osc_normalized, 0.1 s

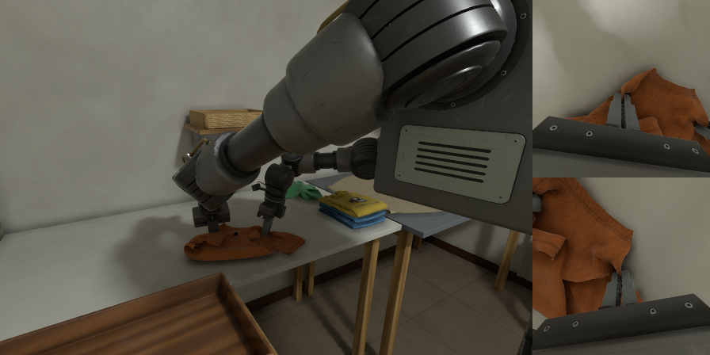R 600 -35 776, 21 9 -97, 36 -93 -1, 5. L 695 115 780, 32 -23 -92, -44 -90 7, 3. Base. Camera -48 532 1234, 72 -63 -29, -66 -75 0

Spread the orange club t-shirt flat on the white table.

[-0.001, -0.007, 0.049, 0.000, 0.000, 0.000, 0.88, -0.007, 0.003, 0.058, 0.000, 0.000, -0.007, 1.00, 0.000, 0.000, 0.000]
